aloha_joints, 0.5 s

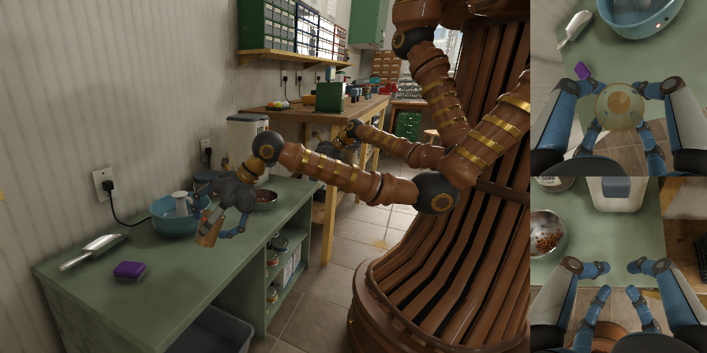R joints 89 -45 -20 143 8 -66 99, 324 -478 106, 46 -45 -77, -88 -14 -45, 48, tips 0 -34 179, 34 0 179, 0 34 179, -34 0 179. L joints -26 26 4 85 0 -75 83, 816 -78 134, 53 -25 -81, -47 -88 -3, 65, tips 0 43 179, 41 0 179, 1 -42 179, -44 1 179. Torso joints 223. Camera 849 606 524, -25 -90 -35, -96 27 0
[-0.455, 0.457, 0.074, 1.477, 0.001, -1.304, 1.453, 0.33, 0.000, 0.043, 0.179, 0.041, 0.000, 0.179, 0.001, -0.042, 0.179, -0.044, 0.001, 0.179, 1.547, -0.789, -0.343, 2.494, 0.148, -1.146, 1.726, 0.24, 0.000, -0.034, 0.179, 0.034, 0.000, 0.179, 0.000, 0.034, 0.179, -0.034, 0.000, 0.179, 0.223]

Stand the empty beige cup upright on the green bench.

[-0.432, 0.565, 0.177, 1.309, -0.010, -1.277, 1.707, 0.26, 0.000, 0.038, 0.177, 0.033, 0.000, 0.176, 0.000, -0.034, 0.177, -0.035, 0.000, 0.176, 1.547, -0.789, -0.343, 2.495, 0.148, -1.146, 1.726, 0.25, 0.000, -0.034, 0.179, 0.034, 0.000, 0.179, 0.000, 0.034, 0.179, -0.034, 0.000, 0.179, 0.223]
